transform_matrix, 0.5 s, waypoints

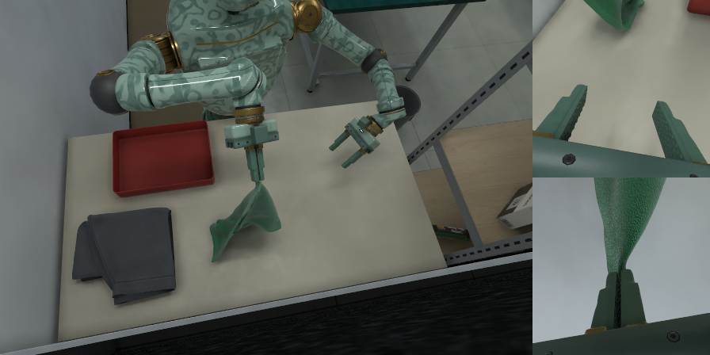R 589 -127 463, 80 -16 -57, -3 95 -31, 3. L 525 199 202, 17 -75 -64, -96 0 -27, 71. Base. Camera 836 -250 1136, -32 19 -93, 38 92 6
right matrix: -0.597 -0.027 0.802 0.589 -0.263 0.950 -0.165 -0.127 -0.757 -0.310 -0.575 0.463; gripper: 0.003
left matrix: -0.201 -0.964 0.174 0.525 -0.664 0.004 -0.747 0.199 0.720 -0.265 -0.641 0.202; gripper: 0.071
base: 0.000 0.000 0.000

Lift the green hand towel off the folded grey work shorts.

right matrix: -0.597 -0.027 0.802 0.588 -0.264 0.950 -0.165 -0.126 -0.757 -0.310 -0.574 0.465
left matrix: -0.198 -0.965 0.171 0.525 -0.667 0.004 -0.745 0.199 0.719 -0.261 -0.644 0.202
